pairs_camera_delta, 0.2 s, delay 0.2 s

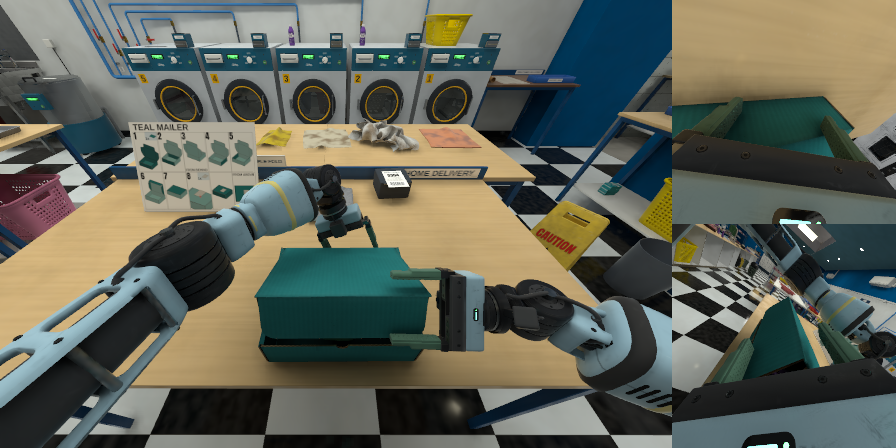R 99 132 355, -100 -1 3, 1 -100 0, 91. L 47 73 603, 39 82 42, 91 -29 -28, 110. Base. Head 0 42. Camera 513, 0 -74 -67

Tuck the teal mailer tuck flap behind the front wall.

R: position x=+0 y=+0 z=+10 rotation rx=+1.0 ry=+0.4 rz=+0.3 grip=-1 | L: position x=+0 y=+0 z=+0 rotation rx=+0.0 ry=+0.1 rz=+0.1
